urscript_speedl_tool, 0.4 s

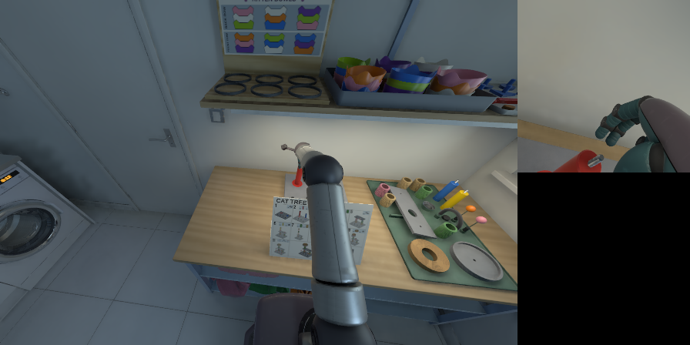R 252 661 775, 6 99 13, 45 -14 88, 46, tips 15 16 125, 24 77 125, 6 77 125, -10 40 66, -21 39 60. Base. Camera 862, 0 69 72, 100 0 0

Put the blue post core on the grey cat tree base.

speedl(in_tool([-0.165, 0.042, -0.041, 0.14, -0.01, -0.02]), a=5)
rq_move(116)
set_thumb([0.000, 0.000, 0.000])
set_index([0.000, 0.000, 0.000])
set_middle([0.000, 0.000, 0.000])
set_ring([0.000, 0.000, 0.000])
set_little([0.000, 0.000, 0.000])
set_base([0.000, 0.000, 0.000])
